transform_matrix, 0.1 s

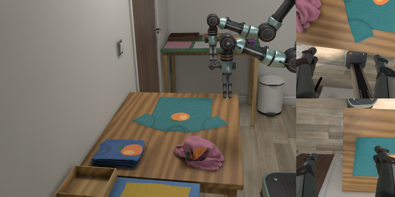R 550 -253 238, 0 0 -100, 0 100 0, 126, tips 0 -75 146, 12 74 147, -12 74 147. L 506 229 231, 0 0 -100, 0 -100 0, 126, tips 0 75 145, 12 -74 147, -12 -74 147. Base. Camera 640 1780 861, 15 -91 -39, -99 -13 -7
right matrix: -1.000 0.000 -0.002 0.550 0.000 1.000 0.000 -0.253 0.002 0.000 -1.000 0.238; gripper: 0.126; thumb: 0.000 -0.075 0.146; index: 0.012 0.074 0.147; middle: -0.012 0.074 0.147
left matrix: 1.000 0.000 -0.003 0.506 0.000 -1.000 0.001 0.229 -0.003 -0.001 -1.000 0.231; gripper: 0.126; thumb: 0.000 0.075 0.145; index: 0.012 -0.074 0.147; middle: -0.012 -0.074 0.147
base: 0.000 0.000 0.000

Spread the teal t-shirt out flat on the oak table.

right matrix: -1.000 0.000 -0.002 0.550 0.000 1.000 0.000 -0.252 0.002 0.000 -1.000 0.215
left matrix: 1.000 0.000 -0.002 0.506 0.000 -1.000 0.001 0.230 -0.002 -0.001 -1.000 0.208
